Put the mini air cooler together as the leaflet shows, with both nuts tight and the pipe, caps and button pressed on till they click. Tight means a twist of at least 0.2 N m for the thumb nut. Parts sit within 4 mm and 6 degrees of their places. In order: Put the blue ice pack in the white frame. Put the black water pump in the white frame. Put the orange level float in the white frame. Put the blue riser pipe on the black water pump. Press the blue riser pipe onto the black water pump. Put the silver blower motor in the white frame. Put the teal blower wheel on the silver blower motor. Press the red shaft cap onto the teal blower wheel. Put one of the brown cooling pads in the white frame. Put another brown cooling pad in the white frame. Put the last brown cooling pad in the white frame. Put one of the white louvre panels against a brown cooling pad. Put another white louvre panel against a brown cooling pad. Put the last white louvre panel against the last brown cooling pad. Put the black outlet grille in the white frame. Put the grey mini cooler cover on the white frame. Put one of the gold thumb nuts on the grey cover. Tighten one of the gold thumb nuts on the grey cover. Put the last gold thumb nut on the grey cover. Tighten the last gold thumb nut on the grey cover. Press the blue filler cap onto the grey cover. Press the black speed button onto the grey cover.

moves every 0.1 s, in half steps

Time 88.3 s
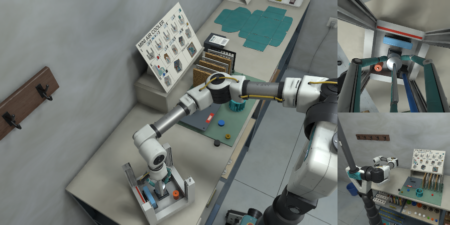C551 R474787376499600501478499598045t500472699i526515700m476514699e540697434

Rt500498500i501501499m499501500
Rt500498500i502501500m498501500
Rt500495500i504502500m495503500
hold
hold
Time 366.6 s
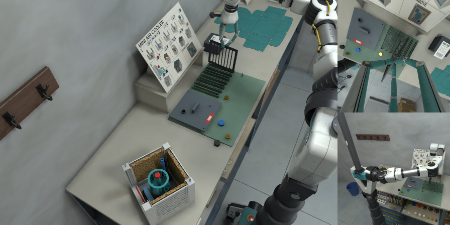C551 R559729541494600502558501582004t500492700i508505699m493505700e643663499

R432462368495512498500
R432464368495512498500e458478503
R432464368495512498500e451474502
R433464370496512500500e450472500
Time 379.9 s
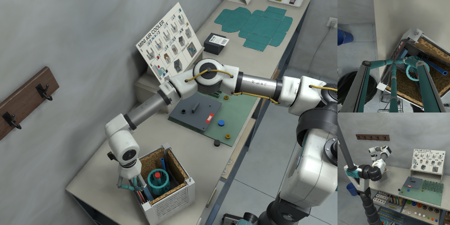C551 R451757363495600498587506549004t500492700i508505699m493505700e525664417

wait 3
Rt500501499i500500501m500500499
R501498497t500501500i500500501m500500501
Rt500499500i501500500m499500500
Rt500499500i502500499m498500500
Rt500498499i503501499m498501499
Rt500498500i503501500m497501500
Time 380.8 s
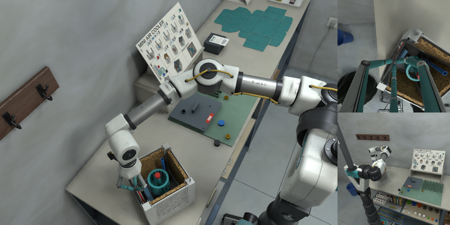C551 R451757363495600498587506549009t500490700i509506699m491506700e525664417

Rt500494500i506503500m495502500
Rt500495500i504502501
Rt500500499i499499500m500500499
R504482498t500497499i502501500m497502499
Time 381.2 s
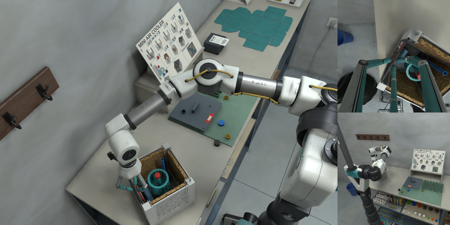C551 R451757363495600498587506549017t500485700i513507699m487507700e525664417

R504458498t500491500i507504500m492504500
R508430510500494500500t500487500i512507500m488507500
R515410524502488499500
R527416549502476499500
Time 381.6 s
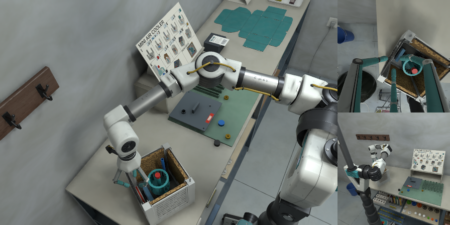C551 R453746366495600498585505552043t500472699i524514699m476514700e527659419

R539434575502466499500
R550466596502454499500
R559492611504448498500
R566510624504442498500
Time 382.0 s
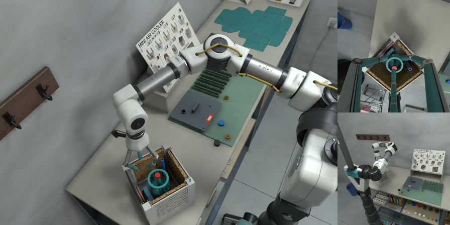C551 R461740382495600498568505573044t500472699i525514699m475515699e535654434

R570516631504438498500e572506609
R574520638504436498500e581508609
R576520638504434498500e587512603
R576522641504434498500e593516597
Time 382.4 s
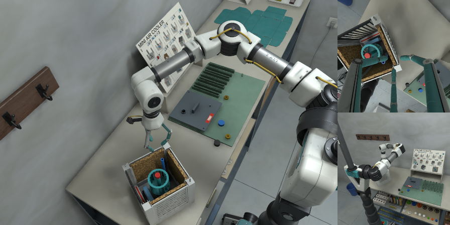C551 R474744407496600498536503593044t500472699i525514699m475515699e549654453

R575522639504432498500
R575522639504432498500
R575520639504432498500
R575520639504434498500
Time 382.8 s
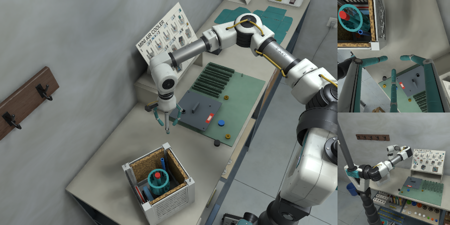C551 R487748431497600499496501600044t500472699i525514699m475515699e566658468

R576520641504434498500e604522559
R576520638504432498500e600516550
R576520641504432498500
R575520639504432498500
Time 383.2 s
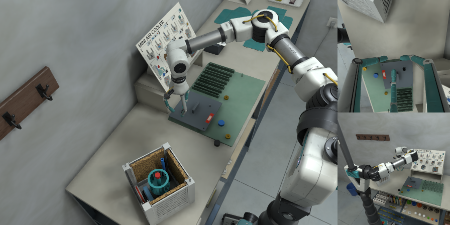C551 R500752456498600499457500590044t500472699i525514699m475515699e584661478

R575522639504434498500
R572528634504436498500
R569540629504438498500
R561562615501444497500e552530512
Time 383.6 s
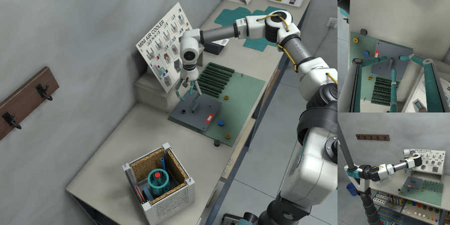C551 R512758480499600500427500568044t500472699i525514699m475515699e599666482

R552586599501452497500
R541608574502464499500
R526616547502476499500
R515604524503486501500
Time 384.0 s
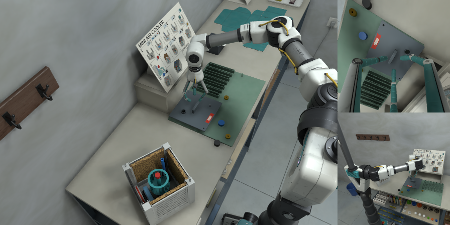C551 R519774492500600499415501553044t500472699i525514699m475515699e603673483

R507580508
R502550499
R501524497
hold
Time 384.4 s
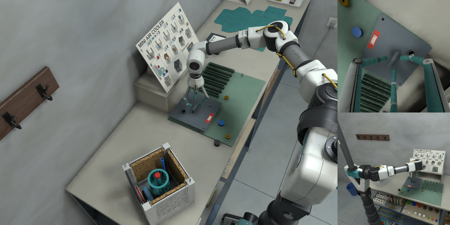C551 R519785494500600500414500550044t500472699i525514699m475515699e602678483

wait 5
R500496496
hold
hold
hold
R501508497500502500500t500503500i497499500m503498500
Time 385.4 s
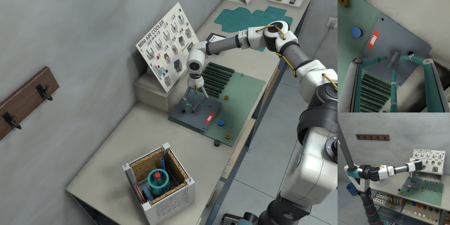C551 R519785493500600500414500550044t500472699i525514699m475515699e602678483

R500520500t500505500i496498500m504497500
R502532499i496498500m504497500
R502534499500502500500t500504500i496497500m504498500
R502530499t500505498i494496498m507496498
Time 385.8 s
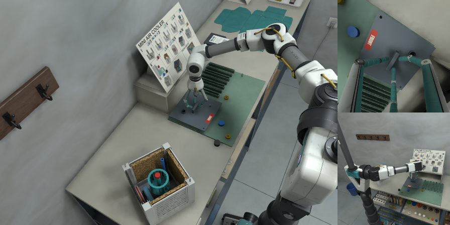C551 R519791494500600500414500551031t500478699i519511699m481511699e600680483

R501522497t500501500i499499500m502499500
R501512497t500505499i494496498m506496498
Rt500511497i486492495m514492495
Rt500498501i502501501m498501501
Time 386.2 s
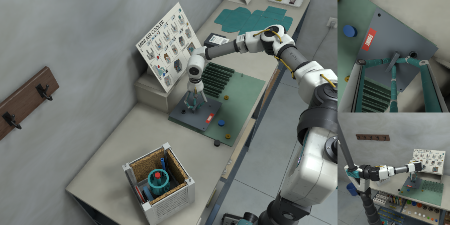C551 R519793494500600500414500552017t500484698i512508697m488507697e599682482

Ri507504503m492504503
Rt500494502i510504503m489504503
Rt500507501i497498501m503498501
Rt500507500
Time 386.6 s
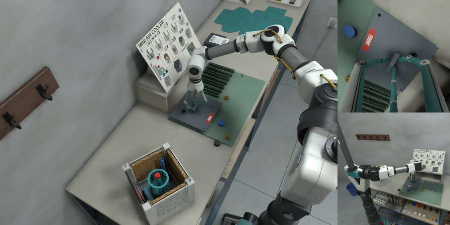C551 R519793494500600500414500552024t500483700i516510700m484509700e599682482

Rt500508500
Rt500509498m502499499
Rt500510498i498498499m502498499
Rt500512497i497496498m502496498
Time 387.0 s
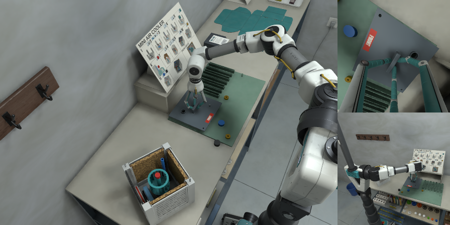C551 R519793494500600500414500552019t500487700i514510700m486510700e599682482

Rt500512496i497494497m503494497
Rt500513496i496492497m503492497
Rt500513495i496489497m503490497
Ri495487498m504487498
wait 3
R504478495
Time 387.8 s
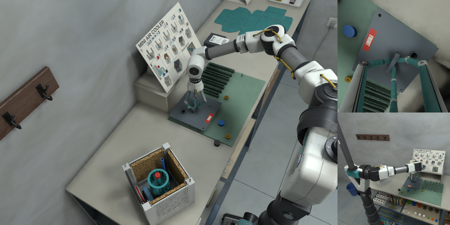C551 R519793494500600500414500552017t500486700i513508700m486508700e599682482

R509458491
R519434485e529464507
R531414478e546458509
R537394475
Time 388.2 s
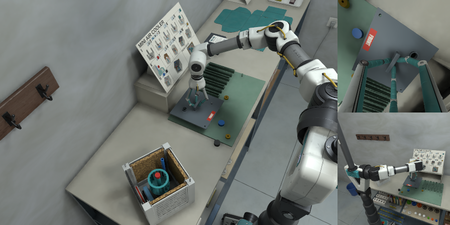C551 R522785492499600500414500552017t500486700i513508700m486508700e604677483

R537378475
R526368481
R513366486
R498376480499506498500
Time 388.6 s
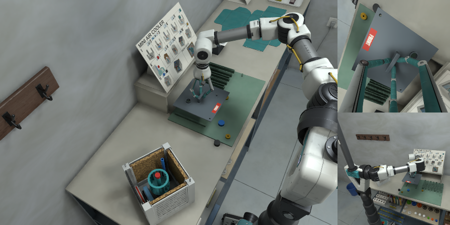C551 R526764489499600500414499552017t500486700i513508700m486508700e614669484

R487388468499514498500e496462497
R476410445499528498500
R466430423499538498500
R458454400501550497500
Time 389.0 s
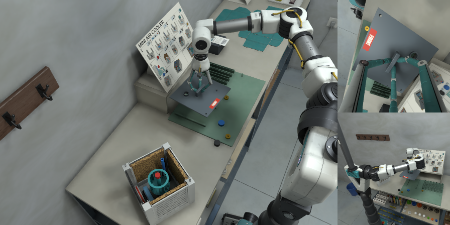C551 R523748482500600500422500563017t500486700i513508700m486508700e612663484

R451468386502558499500
R442476370500566500500e427480488
R436478359500572500500e417474482
R435480353498576501500e407476476
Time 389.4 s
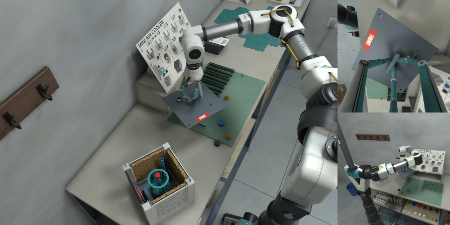C551 R514744461500600500450500587017t500486700i513508700m486508700e599659482

R436480350500578500500e398476467
R435478353498578501500e399474462
R434478351498578501500
R435478353498578501500
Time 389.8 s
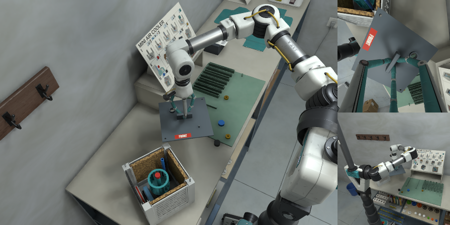C551 R502741437500600500494500600017t500486700i513508700m486508700e580654475

R437480352500578500500
R437480352500578500500
R436480350500578500500e397476422
R436478350501578502500
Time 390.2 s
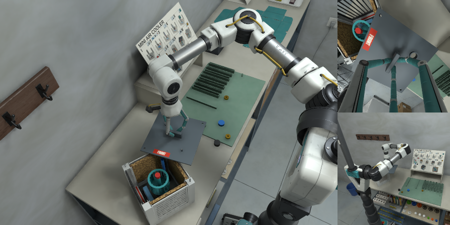C551 R492738415501600500534500594017t500486700i513508700m486507700e560651463

R435478353501578502500
R439480360499574503500
R444482373499566503500
R456484396499554503500
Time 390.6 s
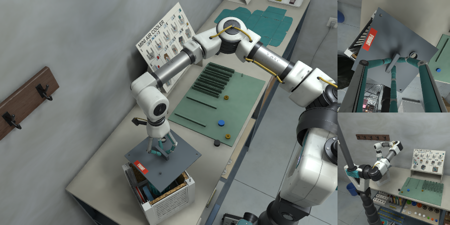C551 R479735388501600500575499566017t500486700i513508700m486507700e544647446

R468488422500542500500
R481502449500528500500
R490516469498516501500
R496526484
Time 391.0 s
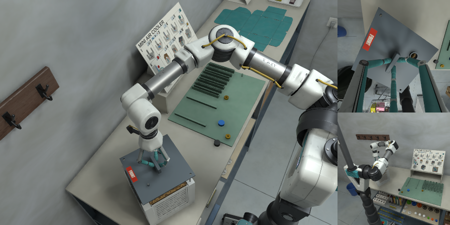C551 R474735377501600500587499550017t500486700i513508700m486507700e538647437

R499526494
R501518497501500502500
R501510497
hold
